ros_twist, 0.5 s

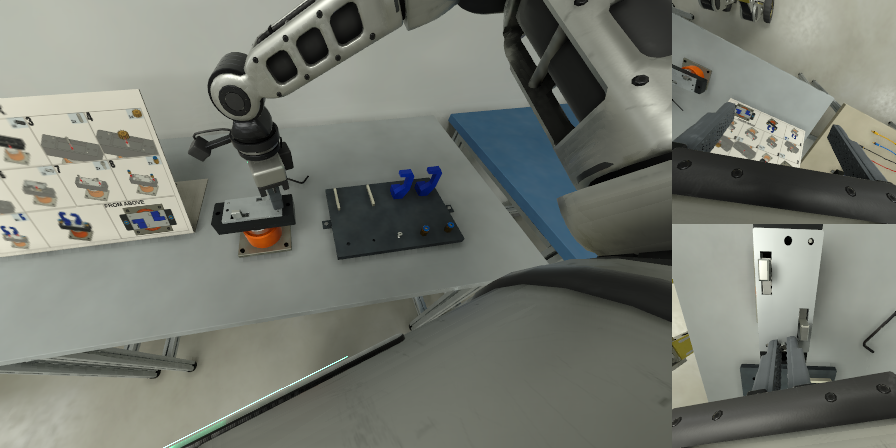R 429 -35 121, 0 0 -100, 100 3 0, 9. L 324 393 494, 0 0 -100, 0 100 0, 110. Base. Head -23 54. Camera 107 -28 458, 54 -23 -81, -39 -92 0

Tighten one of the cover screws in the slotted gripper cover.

right_twist: {linear: {x: -0.002, y: 0.001, z: 0.000}, angular: {x: 0.00, y: 0.00, z: -0.03}}
right_gripper: {position: 0.024}
left_twist: {linear: {x: 0.000, y: 0.000, z: 0.000}, angular: {x: 0.00, y: 0.00, z: 0.00}}
left_gripper: {position: 0.110}
cmd_vel: {linear: {x: 0.000, y: 0.000}, angular: {z: 0.000}}
head: {pan: 0.00, tilt: 0.00}
